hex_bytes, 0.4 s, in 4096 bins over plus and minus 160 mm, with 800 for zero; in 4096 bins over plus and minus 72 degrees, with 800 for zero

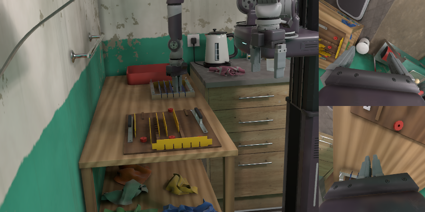R 61 482 1787, 0 100 0, -83 0 -56, 10. L 306 254 1094, 1 100 0, 41 0 -91, 94. Base. Camera 571, -2 30 95, 100 6 0

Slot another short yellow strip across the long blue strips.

BC1B397FF7FF7FB9B7E4E7FD809803800800800000800800800
